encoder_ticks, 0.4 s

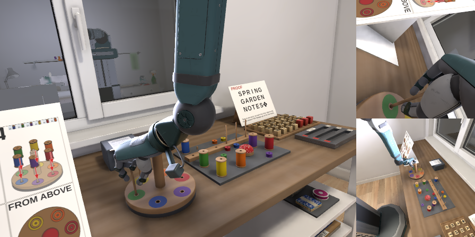R joints -35 87 85 -47 -21, 549 342 67, 39 1 -92, 59 76 26, 8, tips 15 31 124, 15 63 125, 6 44 71. Torso joints 863. Base. Camera 97 427 323, 87 -42 -26, -45 -89 -9
1653,3037,3013,1518,1808,8,15,31,124,15,63,125,6,44,71,863,0,0,2048

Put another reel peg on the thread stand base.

1653,2970,3085,1521,1808,7,15,31,124,15,63,125,6,44,74,863,0,0,2048
